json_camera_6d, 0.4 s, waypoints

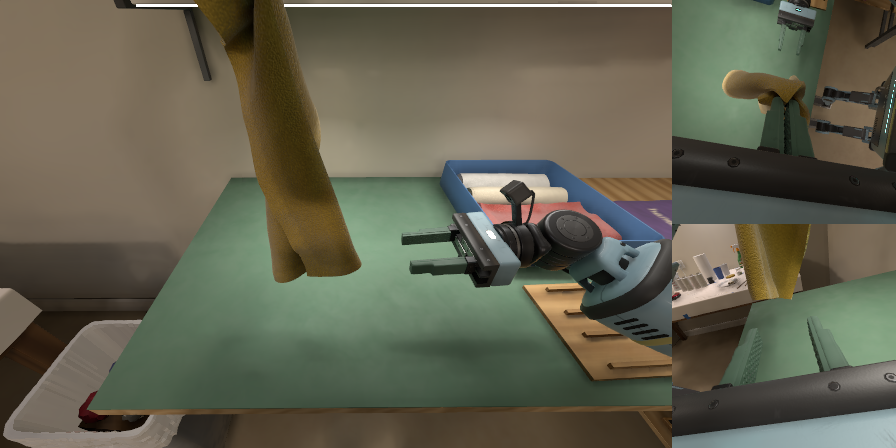R 118 42 381, -99 8 6, -1 -64 77, 49. L -92 -219 181, 52 65 55, 2 64 -77, 3. Base. Head 0 40. Camera 424, 0 -77 -64
{"right": {"position": [0.118, 0.042, 0.381], "rotation": [-0.105, -0.763, -0.638, -0.007, -0.641, 0.767], "gripper": 0.049}, "left": {"position": [-0.092, -0.219, 0.181], "rotation": [0.852, -0.411, -0.324, 0.016, 0.639, -0.769], "gripper": 0.003}, "base": [0.000, 0.000, 0.000], "head": [0.000, 0.698]}

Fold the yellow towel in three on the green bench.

{"right": {"position": [0.121, 0.041, 0.380], "rotation": [-0.114, -0.762, -0.637, -0.006, -0.641, 0.768], "gripper": 0.049}, "left": {"position": [-0.090, -0.219, 0.182], "rotation": [0.852, -0.405, -0.332, 0.006, 0.642, -0.767], "gripper": 0.004}, "base": [0.000, 0.000, 0.000], "head": [0.000, 0.698]}
